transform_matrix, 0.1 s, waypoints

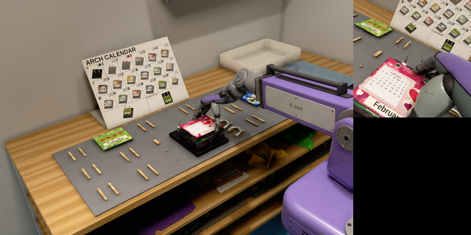R 637 -22 85, 1 36 -93, 100 5 3, 93, tips 15 -11 122, 21 100 120, 4 108 123, -12 109 118, -28 98 100. Base. Camera -208 730 785, 69 -51 -51, -62 -78 -6
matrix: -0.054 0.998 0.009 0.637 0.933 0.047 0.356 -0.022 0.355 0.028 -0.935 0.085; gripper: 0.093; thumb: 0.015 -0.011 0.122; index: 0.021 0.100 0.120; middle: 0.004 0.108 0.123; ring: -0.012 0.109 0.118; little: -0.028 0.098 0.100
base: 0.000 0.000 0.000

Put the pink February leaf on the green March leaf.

matrix: -0.058 0.998 0.012 0.637 0.931 0.050 0.360 -0.022 0.359 0.032 -0.933 0.071; gripper: 0.086; thumb: 0.014 -0.006 0.121; middle: 0.004 0.100 0.124; ring: -0.012 0.107 0.119
base: 0.000 -0.001 -0.001
